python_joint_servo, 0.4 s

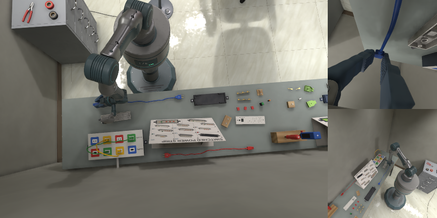R joints 24 59 122 63 -51 6, 405 -353 70, 2 -77 -63, 100 -2 6, 20. Torso joints 305. Base. Camera 652 56 1307, -14 2 -99, 11 99 1
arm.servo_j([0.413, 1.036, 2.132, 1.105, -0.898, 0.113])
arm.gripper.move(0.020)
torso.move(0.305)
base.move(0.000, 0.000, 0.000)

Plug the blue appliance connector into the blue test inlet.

arm.servo_j([0.470, 0.769, 2.224, 1.114, -0.903, 0.107])
arm.gripper.move(0.012)
